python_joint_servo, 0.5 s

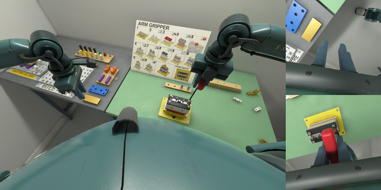R joints 85 67 -84 125 -91 92 87, 367 -261 211, 1 0 -100, -48 -88 0, 17. L joints 91 54 -96 118 -92 85 -26, 399 211 182, 0 0 -100, -100 -1 0, 24. Torso joints 490. Base. Head -6 55. Camera 101 -8 557, 57 -6 -82, -11 -99 0
right.servo_j([1.487, 1.162, -1.463, 2.184, -1.588, 1.614, 1.524])
right.gripper.move(0.017)
left.servo_j([1.592, 0.945, -1.683, 2.053, -1.606, 1.484, -0.455])
left.gripper.move(0.024)
torso.move(0.490)
base.move(0.000, 0.000, 0.000)
head.move(-0.108, 0.958)

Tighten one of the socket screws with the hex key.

right.servo_j([1.467, 1.155, -1.502, 2.180, -1.632, 1.580, 1.604])
right.gripper.move(0.000)
left.servo_j([1.587, 0.943, -1.686, 2.051, -1.610, 1.479, -0.455])
torso.move(0.493)
head.move(-0.108, 0.957)
